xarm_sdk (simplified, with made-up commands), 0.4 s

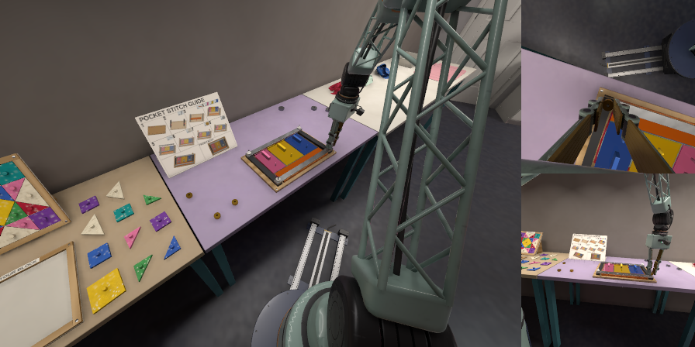R 743 -351 75, 0 0 -100, -58 82 0, 25. Base. Head -13 48. Camera 57 192 705, 66 -15 -74, -23 -97 0
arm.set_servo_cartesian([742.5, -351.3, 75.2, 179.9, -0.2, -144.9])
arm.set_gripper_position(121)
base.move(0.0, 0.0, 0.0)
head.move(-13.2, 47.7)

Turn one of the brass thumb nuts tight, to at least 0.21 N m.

arm.set_servo_cartesian([743.1, -350.6, 75.5, 180.1, 0.1, -163.1])
arm.set_gripper_position(81)
